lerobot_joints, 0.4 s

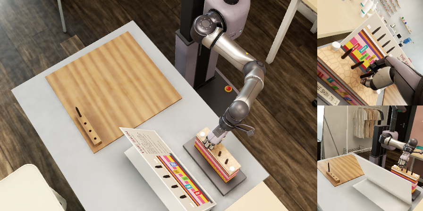R joints 79 -17 -121 89 88 -82 21, 490 -429 200, 0 -1 -100, 1 -100 1, 20, tips 12 23 105, 18 55 105, 3 56 105, -11 56 102. Torso joints 736. Base. Camera 794 -878 1576, -37 24 -90, 58 81 -2
{"j1.pos": 78.9, "j2.pos": -17.0, "j3.pos": -120.9, "j4.pos": 88.8, "j5.pos": 88.4, "j6.pos": -82.0, "j7.pos": 21.3, "grip.pos": 25, "thumb_x.pos": 12.5, "thumb_y.pos": 23.0, "thumb_z.pos": 104.7, "index_x.pos": 17.6, "index_y.pos": 55.3, "index_z.pos": 104.8, "middle_x.pos": 3.2, "middle_y.pos": 55.9, "middle_z.pos": 105.0, "ring_x.pos": -10.7, "ring_y.pos": 55.6, "ring_z.pos": 102.0, "t1.pos": 735.9, "forward.pos": 0.0, "left.pos": 0.0, "turn_left.pos": 0.0}

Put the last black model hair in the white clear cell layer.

{"j1.pos": 81.8, "j2.pos": -16.5, "j3.pos": -121.4, "j4.pos": 91.6, "j5.pos": 86.8, "j6.pos": -83.2, "j7.pos": 16.5, "grip.pos": 30, "thumb_x.pos": 12.5, "thumb_y.pos": 20.9, "thumb_z.pos": 104.7, "index_x.pos": 17.6, "index_y.pos": 57.3, "index_z.pos": 105.8, "middle_x.pos": 3.2, "middle_y.pos": 57.9, "middle_z.pos": 106.0, "ring_x.pos": -10.7, "ring_y.pos": 58.1, "ring_z.pos": 102.0, "t1.pos": 735.4, "forward.pos": -0.2, "left.pos": 0.0, "turn_left.pos": 0.0}
